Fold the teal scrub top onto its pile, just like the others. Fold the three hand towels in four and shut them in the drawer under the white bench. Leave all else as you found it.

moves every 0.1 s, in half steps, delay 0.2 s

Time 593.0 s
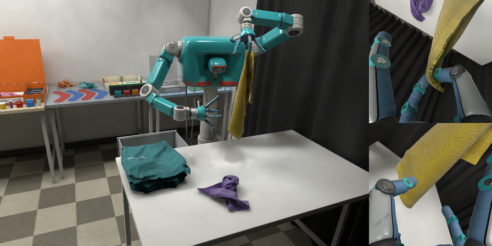C523 R551630599599504514514500401058t500464623i596500609m500536623r407500611e452618646 L586548607509582443498557582000t500507619i576500622m500493620r417500619e653515646

hold
hold
hold
hold
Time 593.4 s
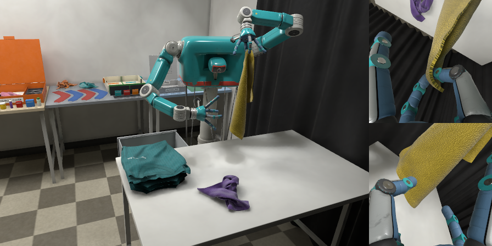C523 R551630599599504514514500401058t500464623i596500609m500536623r407500611e452618646 L586548607509582443498557582000t500507619i576500622m500493620r417500619e653515646

hold
hold
hold
hold
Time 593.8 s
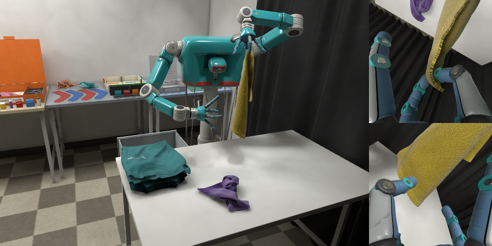C523 R551630599599504514514500401058t500464623i596500609m500536623r407500611e452618646 L586548607509582443498557582000t500507619i576500622m500493620r417500619e653515646

hold
hold
hold
hold
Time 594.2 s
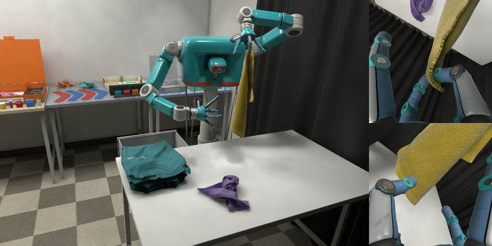C523 R551630599599504514514500401058t500464623i596500609m500536623r407500611e452618646 L586548607509582443498557582000t500507619i576500622m500493620r417500619e653515646

hold
hold
hold
hold
